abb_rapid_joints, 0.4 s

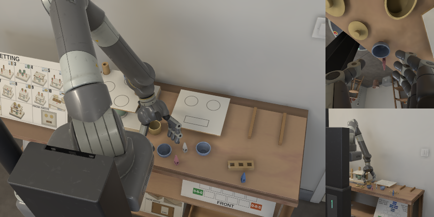R joints -33 60 -28 124 24 28 20, 366 -45 107, -29 -29 -91, 71 -71 0, 72, tips 0 -48 176, 30 46 178, 0 46 178, -30 46 178. Torso joints 932. Camera -404 -336 1302, 60 21 -77, 25 -97 -7
MoveAbsJ [-33.3,60.4,-28.3,124.1,24.5,27.7,20.1], vmax, fine, tool0;
g_MoveTo 71.5;
Set_thumb [0.0,-48.5,176.0];
Set_index [30.3,46.2,178.3];
Set_middle [0.0,46.3,178.5];
Set_ring [-30.3,46.3,178.3];
Set_torso [931.8];

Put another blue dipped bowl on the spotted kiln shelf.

MoveAbsJ [-31.3,64.7,-25.8,121.5,26.5,25.0,20.6], vmax, fine, tool0;
g_MoveTo 72.0;
Set_thumb [0.0,-48.9,176.1];
Set_index [30.3,46.6,178.3];
Set_middle [0.0,46.7,178.5];
Set_ring [-30.3,46.6,178.3];
